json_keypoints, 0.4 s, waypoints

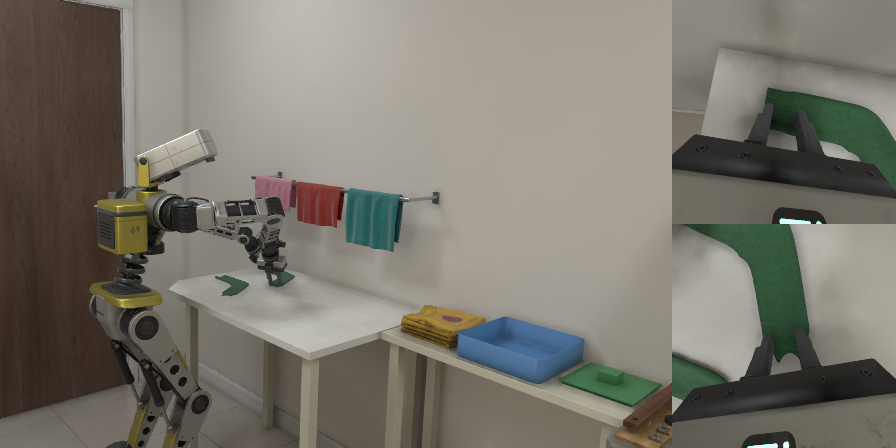R 558 -37 17, 36 23 -90, 52 -85 0, 31. L 683 160 17, 64 -6 -76, -10 -100 0, 31. Base. Camera -915 -1939 649, 68 72 -16, 73 -68 4
{"right": {"points": [514.1, -63.6, 125.4, 544.5, -15.0, 16.9, 571.1, -58.2, 16.9]}, "left": {"points": [605.4, 167.5, 109.1, 680.0, 134.6, 17.4, 685.0, 185.6, 17.5]}, "base": [0.0, 0.0, 0.000]}

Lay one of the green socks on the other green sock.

{"right": {"points": [514.1, -63.1, 120.8, 546.8, -20.1, 11.8, 567.7, -54.1, 12.0]}, "left": {"points": [605.8, 164.5, 104.2, 680.4, 137.2, 12.0, 684.2, 176.8, 12.0]}, "base": [-0.2, 0.0, 0.000]}
